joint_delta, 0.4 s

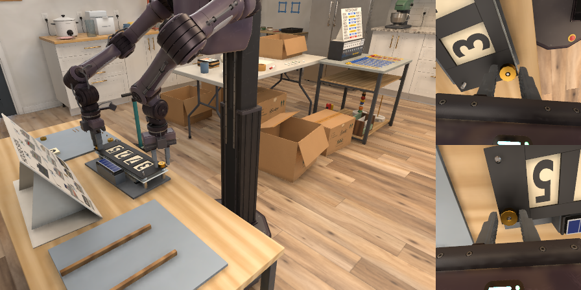R joints 43 33 -63 72 -73 -36 107, 477 -191 77, 0 0 -100, -14 99 0, 33. L joints 74 24 -124 102 -52 -22 -117, 329 94 77, 0 0 -100, -98 20 0, 33. Torso joints 852. Base. Camera 689 971 618, -51 -73 -46, -82 58 -1

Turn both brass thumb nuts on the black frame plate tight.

R570516377511536575011500 L420546603493442447979500 B500500500
